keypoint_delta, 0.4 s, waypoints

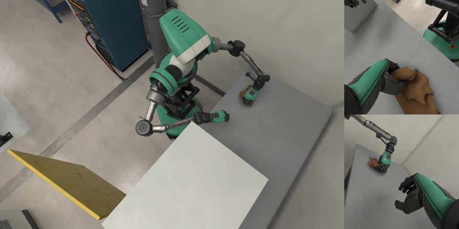R 279 1049 431, 41 91 10, 88 -42 21, 31, tips 15 24 124, 21 70 125, 4 70 125, -13 70 122, -28 72 109. L 523 1167 646, 20 96 21, 65 -29 70, 10, tips 18 -45 118, 21 -68 125, 4 -73 124, -13 -86 122, -27 -87 109. Base. Camera 1993, -5 91 40, 100 5 0

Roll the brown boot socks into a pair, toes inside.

R501500501502498501494502498t500500500i500500500m500500500r500500500l500500500 L500501500536485539464517461t498541506i500479501m500483501r500497500l500497500 B500500500
